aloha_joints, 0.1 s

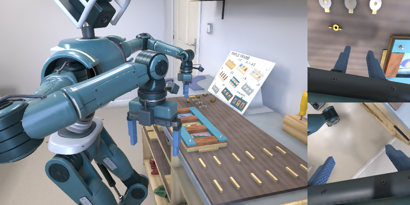R joints 91 86 -75 133 -78 101 -22, 299 -330 194, 0 1 -100, 94 -34 0, 110. L joints 109 77 -117 113 -89 80 43, 390 372 90, -1 0 -100, 14 -99 0, 36. Torso joints 377. Base. Camera 368 -844 515, -12 92 -36, 99 12 -2
[1.896, 1.335, -2.050, 1.966, -1.558, 1.395, 0.751, 0.32, 1.597, 1.504, -1.313, 2.325, -1.369, 1.771, -0.378, 1.00, 0.377, 0.000, 0.000, 0.000]

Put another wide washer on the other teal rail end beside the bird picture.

[1.870, 1.320, -2.029, 1.780, -1.534, 1.394, 0.573, 0.32, 1.596, 1.504, -1.313, 2.325, -1.369, 1.771, -0.377, 1.00, 0.377, 0.000, 0.000, 0.000]
